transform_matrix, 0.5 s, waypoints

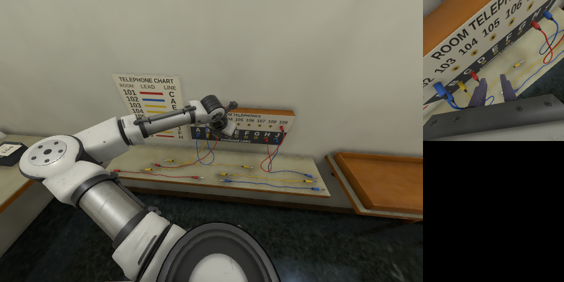R 721 -7 248, 44 -24 -87, -47 -88 1, 30. Base. Camera 250 8 683, 70 7 -71, 10 -99 0
matrix: 0.768 -0.468 0.437 0.721 -0.404 -0.884 -0.236 -0.007 0.497 0.005 -0.868 0.248; gripper: 0.030
base: 0.000 0.000 0.000

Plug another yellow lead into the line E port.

matrix: 0.427 -0.870 0.246 0.704 -0.752 -0.493 -0.437 -0.098 0.502 0.002 -0.865 0.153
